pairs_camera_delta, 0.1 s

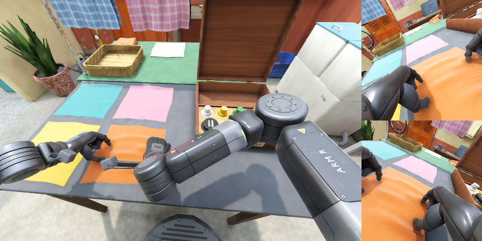R -109 127 501, -26 52 81, 8 -83 56, 28, tips 15 18 125, 15 78 126, 6 43 74, -10 40 66, -21 39 59. L -281 113 517, 29 56 77, -8 82 -57, 27, tips 15 -19 123, 15 -78 126, 6 -43 74, -10 -40 66, -21 -39 59. Base. Head 5 42. Camera 1282, -1 -64 -76

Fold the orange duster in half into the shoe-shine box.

R: position x=-1 y=+10 z=-3 rotation rx=+0.0 ry=+0.0 rz=-0.3 grip=+12 thumb thumb_x=-3 thumb_y=-12 thumb_z=+1 index index_x=+0 index_y=+1 index_z=+0 middle middle_x=+0 middle_y=+0 middle_z=-1 ring ring_x=+0 ring_y=+0 ring_z=+0 little little_x=+0 little_y=+0 little_z=+0 | L: position x=-1 y=+4 z=+0 rotation rx=+0.4 ry=+0.0 rz=+0.0 grip=-1 thumb thumb_x=-4 thumb_y=+0 thumb_z=+0 index index_x=+0 index_y=+0 index_z=+0 middle middle_x=+0 middle_y=+0 middle_z=-1 ring ring_x=+0 ring_y=+0 ring_z=+0 little little_x=+0 little_y=+0 little_z=-1 | base forward=+0 left=+0 turn_left=+0.0
